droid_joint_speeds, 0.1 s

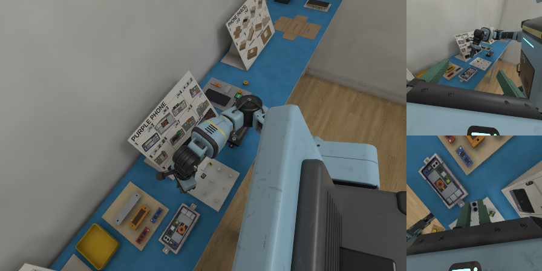R joints 94 42 -74 110 -105 80 16, 501 -135 958, 20 26 -94, 76 -65 -2, 17. L joints 26 47 40 123 -50 86 -42, 341 329 1188, 29 -94 -16, -95 -26 -15, 110. Torso joints 450. Base. Camera 272 21 1760, 23 -44 -87, -95 -30 -10

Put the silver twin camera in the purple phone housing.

[-0.01, -0.37, -0.06, -0.05, -0.37, 0.14, 1.07, 0.87, 0.00, 0.00, 0.00, 0.00, 0.00, 0.00, 0.00, 0.00, 0.000, 0.000, 0.000, 0.00]
